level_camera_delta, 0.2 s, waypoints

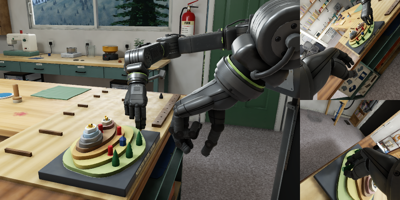R -24 283 677, 1 100 1, -2 1 -100, 12, tips 12 26 105, 20 50 106, 5 51 105, -8 34 51, -18 34 47. L 75 183 345, 0 100 0, 86 0 -51, 15, tips 13 -25 105, 20 -54 105, 6 -53 106, -8 -34 56, -18 -33 50. Base. Camera 366, 0 30 96, 100 -1 0

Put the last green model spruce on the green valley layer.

R497504490499500501488t501505499i500497499m500498500r500500500l500500500 L500500500500500500499t500500500i500501500m500500500r500500500l500500500
